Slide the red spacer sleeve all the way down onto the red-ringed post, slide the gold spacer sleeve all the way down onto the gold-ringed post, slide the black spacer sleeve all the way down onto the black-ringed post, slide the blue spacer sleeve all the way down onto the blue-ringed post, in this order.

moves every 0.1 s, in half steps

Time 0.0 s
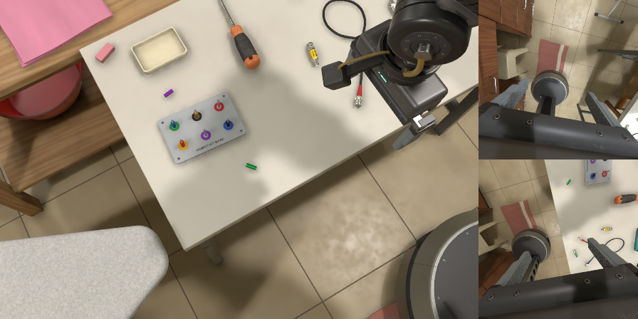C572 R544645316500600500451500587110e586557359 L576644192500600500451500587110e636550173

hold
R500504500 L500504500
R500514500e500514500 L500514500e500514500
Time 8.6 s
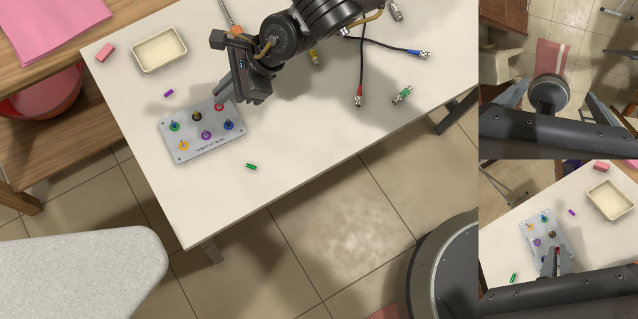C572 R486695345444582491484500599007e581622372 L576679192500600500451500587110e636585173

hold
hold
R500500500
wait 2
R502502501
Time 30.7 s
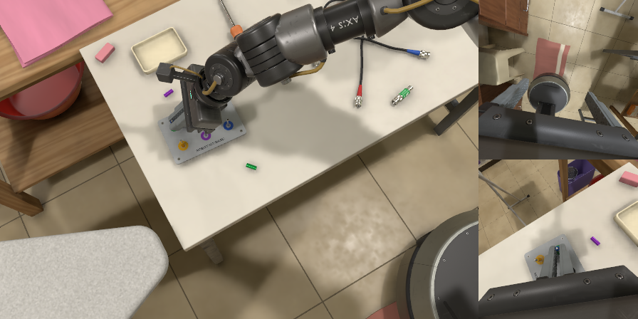C572 R464702334443582491484500599007e563622349 L576679192500600500451500587110e636585173

R501462498
R501462498
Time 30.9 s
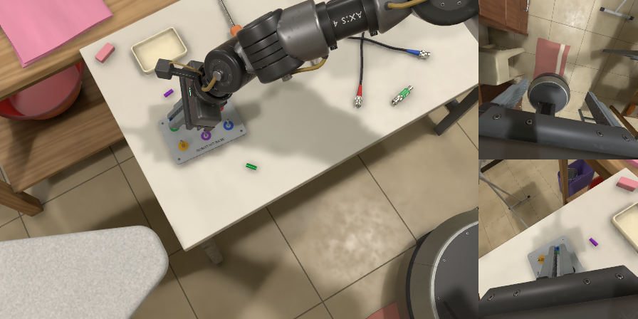C572 R464698334443582491484500599007e563621349 L576679192500600500451500587110e636585173

R503466499
R517474499
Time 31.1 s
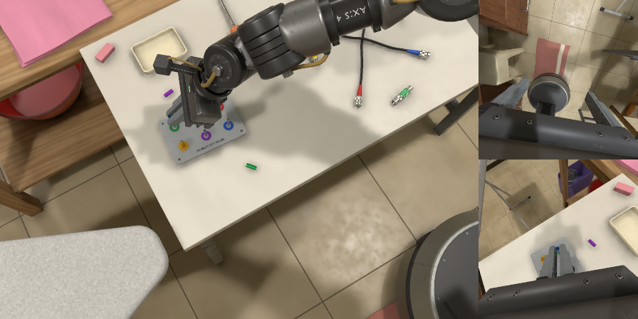C572 R464695334443582491483500599007e564619349 L576679192500600500451500587110e636585173

R538482501
R570492503
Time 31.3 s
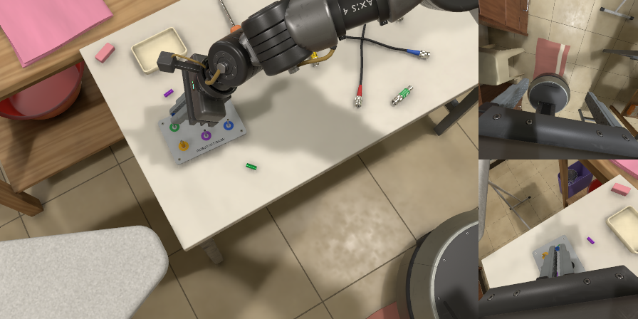C572 R467693334443582491484500599007e566617352 L576679192500600500451500587110e636585173

R592496503
R599498503
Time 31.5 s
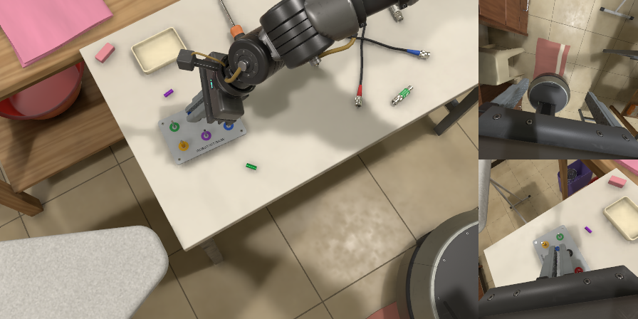C572 R476692335443582491484500599007e572616360 L576679192500600500451500587110e636585173

R588500501
R565506500
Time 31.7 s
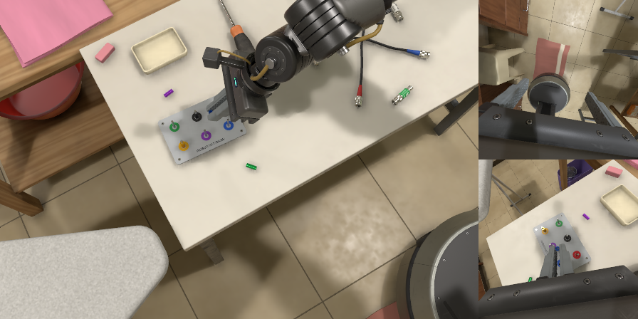C572 R485692335443581491484500599007e578618368 L576679192500600500451500587110e636585173

R540510498
R518512498
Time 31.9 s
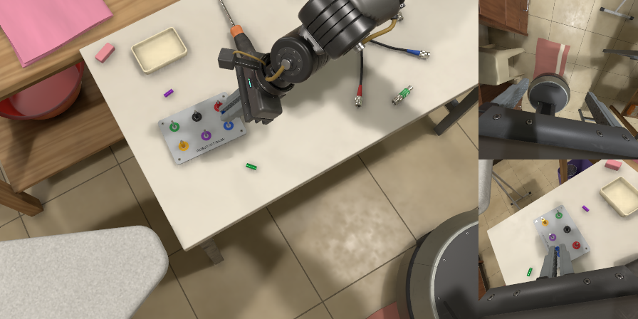C572 R490693335443582491484500599007e581620371 L576679192500600500451500587110e636585173

R507512500
R502510501
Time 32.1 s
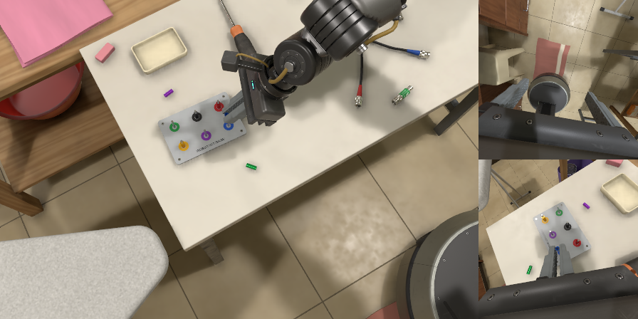C572 R490694334443582491484500599007e581620371 L576679192500600500451500587110e636585173

hold
R500502500
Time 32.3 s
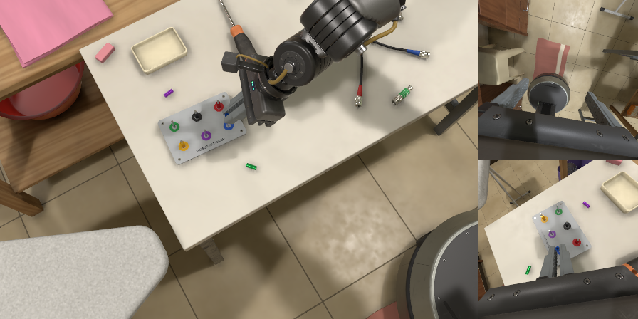C572 R490695335443582491484500599007e581621371 L576679192500600500451500587110e636585173

hold
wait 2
R502502501
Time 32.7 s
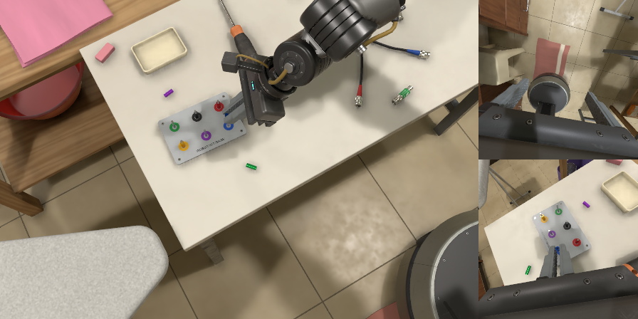C572 R490695335443582491484500599007e581621371 L576679192500600500451500587110e636585173

R502504501
R502506501
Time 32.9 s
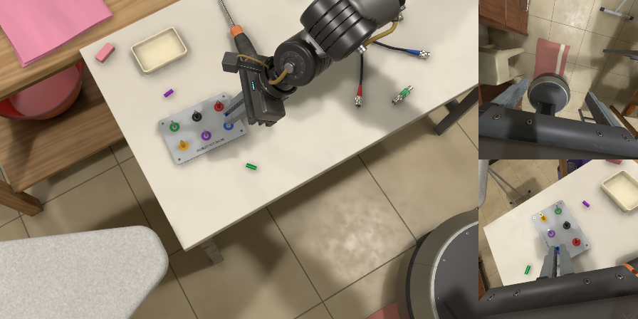C572 R491696335443582491484500599007e581621372 L576679192500600500451500587110e636585173

R501508498
hold
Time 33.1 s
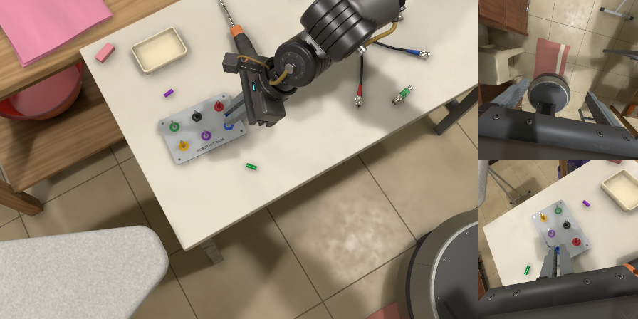C572 R491696335443582491484500599007e581621372 L576679192500600500451500587110e636585173

R500506500
R500502500
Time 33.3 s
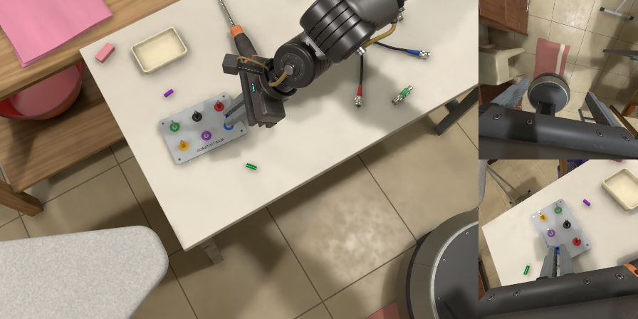C572 R491697335443582491484500599007e581621372 L576679192500600500451500587110e636585173

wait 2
R500500500
R500502500
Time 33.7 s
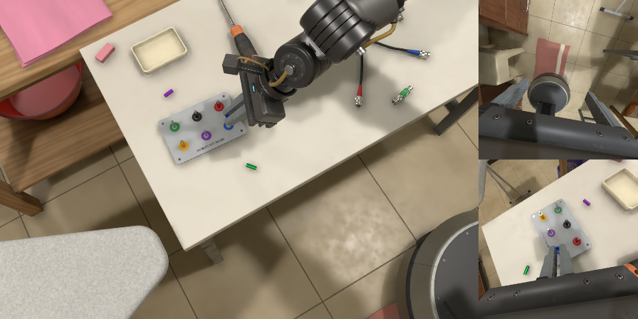C572 R491697335443582491484500599007e581622372 L576679192500600500451500587110e636585173

R500508500
R500518500
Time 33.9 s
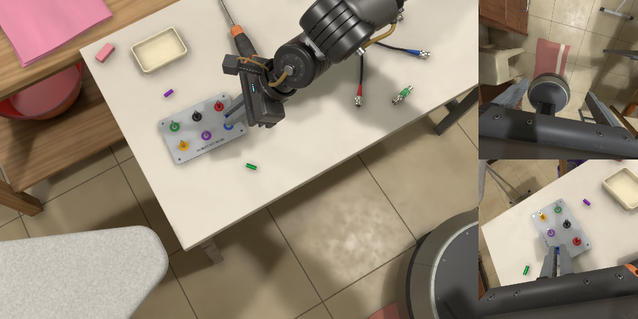C572 R491697335443582491484500599007e581622372 L576679192500600500451500587110e636585173

R500524500
R500528500
